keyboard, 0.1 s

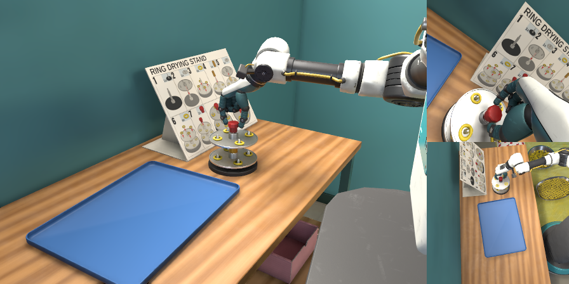R 55 366 997, -1 100 0, -76 -1 65, 20, tips 13 23 125, 19 72 126, 6 45 69, -10 41 62, -22 41 55. Base. Camera 502, 0 39 92, 100 0 0

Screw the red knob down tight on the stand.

> x10 thumb -2 3 0 index 3 -3 0
